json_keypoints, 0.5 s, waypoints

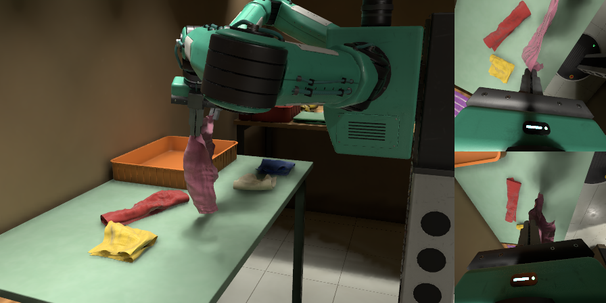R 457 85 274, 21 23 -95, -97 -6 -22, 2. L 421 276 274, 20 -26 -94, -94 -33 -11, 2. Base. Camera -22 1191 489, 36 -90 -26, -93 -37 -1
{"right": {"points": [431.8, 57.1, 387.8, 467.2, 85.2, 276.1, 446.1, 84.0, 271.2]}, "left": {"points": [397.0, 307.2, 387.2, 411.2, 272.7, 272.7, 431.6, 280.0, 275.1]}, "base": [0.0, 0.0, 0.000]}

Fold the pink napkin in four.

{"right": {"points": [418.8, 39.3, 412.8, 458.9, 70.5, 303.4, 436.3, 70.3, 297.6]}, "left": {"points": [411.0, 299.4, 413.4, 429.7, 268.4, 298.4, 452.3, 269.8, 304.1]}}
